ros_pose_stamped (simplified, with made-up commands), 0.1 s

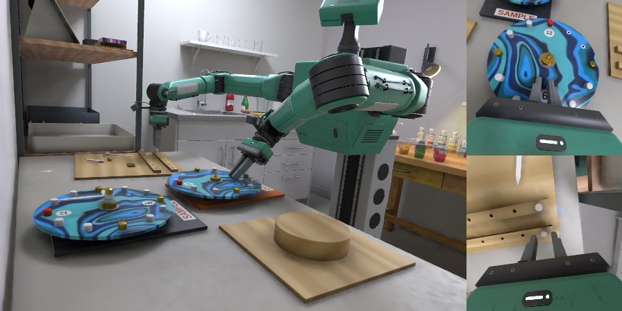R 557 -488 56, 0 1 -100, -8 -100 -1, 30. L 478 16 52, 68 0 -73, 0 -100 0, 13. Base. Camera 962 800 292, -51 -84 -19, -86 50 8
right_pose: {position: {x: 0.5566, y: -0.4876, z: 0.0556}, orientation: {x: -0.999, y: 0.041, z: 0.000, w: 0.003}}
right_gripper: {position: 0.0298}
left_pose: {position: {x: 0.4785, y: 0.0156, z: 0.0517}, orientation: {x: -0.931, y: -0.001, z: -0.365, w: 0.001}}
left_gripper: {position: 0.0126}
base: {forward: 0.0000, left: 0.0000, turn_left: 0.000}

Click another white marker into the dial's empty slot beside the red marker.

right_pose: {position: {x: 0.5578, y: -0.4862, z: 0.0552}, orientation: {x: -0.999, y: 0.041, z: 0.000, w: 0.002}}
left_pose: {position: {x: 0.4790, y: 0.0160, z: 0.0451}, orientation: {x: -0.933, y: 0.000, z: -0.359, w: 0.003}}
left_gripper: {position: 0.0127}
base: {forward: 0.0002, left: -0.0001, turn_left: 0.000}
